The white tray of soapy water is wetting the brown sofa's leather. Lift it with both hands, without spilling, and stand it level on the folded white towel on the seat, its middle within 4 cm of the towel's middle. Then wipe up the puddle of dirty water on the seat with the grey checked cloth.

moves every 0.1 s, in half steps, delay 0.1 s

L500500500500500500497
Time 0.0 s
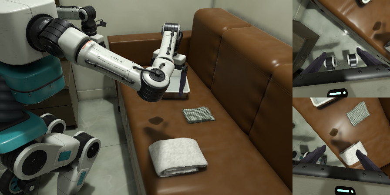C535 R525643466500600500585500447128e506590394 L436640511500600500585500447128e370582547

R501500506500502500500 L506500503499498498500
R501502515503506501491 L514502509499496494490
R504504529505512502500 L526504516500494487500
R508504541506518503492 L539506523498490479485
R510506554507522505500 L548508531496486475500
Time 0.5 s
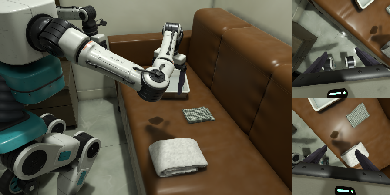C535 R526643470499600503581502441111e506592397 L440641514507600500586493450110e369583547

R511506564510526506492 L554508535496484471491
R513508568512528505500 L557508536497484468500
R513508568512530505492 L558506538497484468492
R513506568512530505500 L558506538497482468500
R513506568511530503492 L557506536497482468492
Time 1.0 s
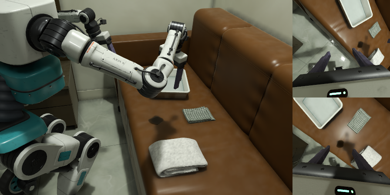C535 R529645488495599513563513423095e506599411 L455643524535594499587467464093e362588549

R512506566511530503500 L555504537497484468500e478524498
R512508566513528504492 L555504537497484468491e480524497
R514506567513528504500 L555504537497482468500
R514506567512530505493 L555504537495482469492
R513506568512530505500 L554504539495484469500
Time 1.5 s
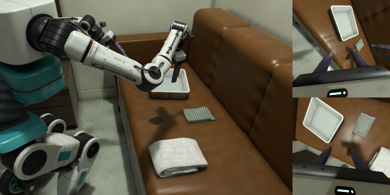C535 R533647508495597526535526410072e503602427 L472644535562578505577439481068e357598547

R513506568512530505491 L553502538497484468491
R514506567511528503500 L553502538497482468500
R515506569511528503494 L556502539497482468494
R513506565511528503500 L553502538498484470500e510534472
R511504555511524503500 L547502534497486472497e513530473
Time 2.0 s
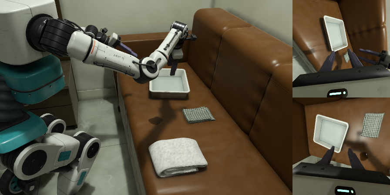C535 R536649527498593536508536407057e500602440 L487645546581557513558419494053e357608540

R509502543508518503500 L536502526498488479500e513528473
R508502529505512502500 L527500517499492485500e511522478
R505502518504508500500 L516500510500494491500e507512487
R501502506502504499497 Le503506494
L501500502
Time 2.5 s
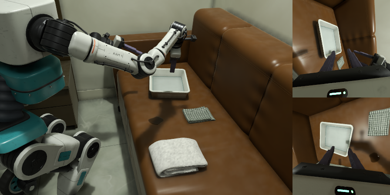C535 R538650534501592540498540408057e498602444 L493646550586547519548413499050e360612536

hold
hold
hold
hold
hold
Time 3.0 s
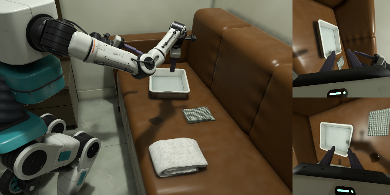C535 R538649534501592540498540408054e498602444 L493645551586547519548412499050e360612536

hold
R500508500e502506499 L499508498e499510498
R500522500e502518499 L500520500e499522498
R500534500e500532500 L500534500e500534500
R500544500e498542501 L500544500e499542498
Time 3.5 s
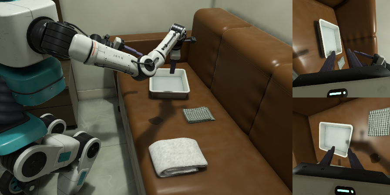C535 R538654534501592540498540408054e498606444 L493650550586547519548413499050e360616536

R500550500e498544501 L500550500e499546498
R500548500e500544500 L500548500e499544498
R500542500e500542500 L502544499e500542500
R500542500e500542500 L500544500e500542500
R500542500e500542500 L500542500e498542501
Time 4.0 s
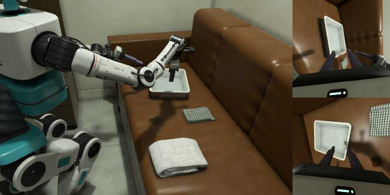C535 R538666534501592540498540408054e498616444 L493662550586547519548412499050e360626535

R500540500e500542500 L500540500e498542501
R500540500e500542500 L500540500e500542500
R500542500e500540500 L500540500e499542498
R500540500e500540500 L500540500e500540500
R500540500e500540500 L500540500e498540501
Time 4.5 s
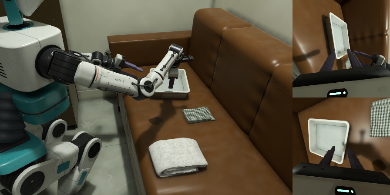C535 R538677534501592540498540408054e498627444 L493673550586547519548412499050e360638535

R500538500e500540500 L500538500e498540501
R500530500e503536501 L500530500e499538503
R500516500e503526501 L500518500e498526505
hold
hold
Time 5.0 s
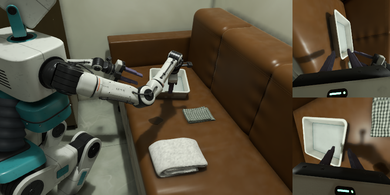C535 R538685534501592540497540408054e498637444 L493681550586547519548412499050e360648536

hold
hold
hold
R499512503500500500496 L510508502499500498497
R501522506500500500487 L520514503499500498494
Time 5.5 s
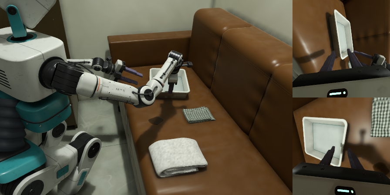C535 R538685534501592540498540408054e498637444 L493681550586547519548412499050e360648536

R501534511 L531524507
R502540512500498500484 L541530510500500500490
R501542511 L545534508
R501536511 L540530508502500499496
R499532512 L535526507
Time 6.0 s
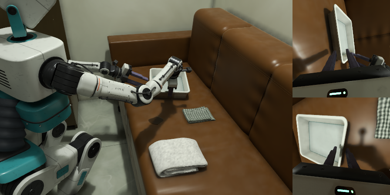C535 R538696537501592540498540408038e496638448 L504689553587546518547412499036e372645531

R498530510502500499496 L530522505
R502526508 L525516505
R501522506 L521512505
L512506505
R500502500 L504502503500500500497
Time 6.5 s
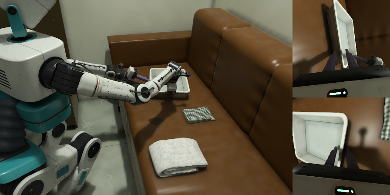C535 R538702539501591541499541409034e494639451 L511693554587546519547412499036e382641527

hold
R500502500498500501466 L500500500500500500464
hold
hold
hold
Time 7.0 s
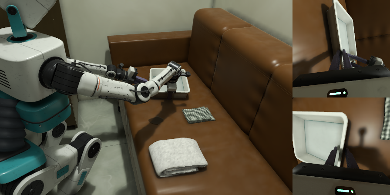C535 R538702539500592540498540408029e494638451 L511693554587546519547412499012e382640527

hold
hold
R502500499502500499500
hold
hold
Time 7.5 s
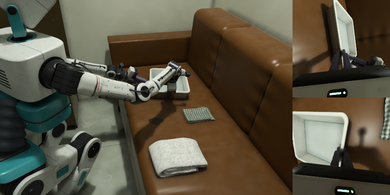C535 R538702539500592540498540408012e494638451 L511693554587546518547412498012e382640527

hold
hold
Le499506494
hold
R501492497 L499492498e497512495
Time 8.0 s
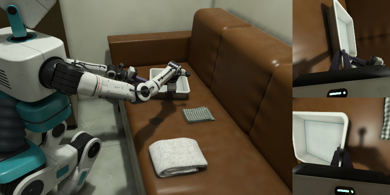C535 R538702539500592540498540408012e494638451 L511693554587546518547412498012e382641526

R502482495 L498480496e491512500
R502462495 L500462496e488506506
R503446492 L501446493e486504512
R502440481504502498500 L498440483
R500440469 L498440474499504498500
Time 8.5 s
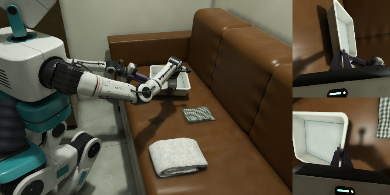C535 R538693537500592539498539408012e495638449 L511685552586547518548412499012e379642527

R498452449502506499500 L499452455499508498500
R497468429504510498500 L497466438501510497500
R495484412504512498500 L499482424502512499500
R496492405502514499500 L499490420499514498500
R495498403502514499500 L501496419499516498500e495508496
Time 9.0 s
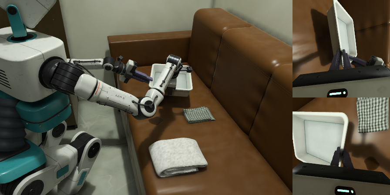C535 R536684519504592539490540409012e499643432 L510676536587547511548412495012e376645528

R495498403502514499500e500508392 L500498417499516498500e499506494
R494498402502514499500 L500498417500516500500e500508491
R492498403501514497500 L500498417499514498500e501510488
R491498404501514497500 L496500419499514498500
R489498404501514497500 L495498417500514500500
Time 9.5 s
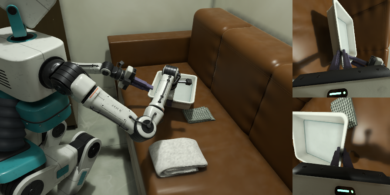C535 R534684493509592539477540411012e498645404 L511676513588547498546412488012e377647525

R487498405501514497500 L493498418500516500500
R485498406501514497500 L492498419499516498500
R482498405499514498500e450502420 L489500418499514498500
R480498405499514498500 L486500417500514500500
R476498406501514497500 L484500418500516500500e503504492
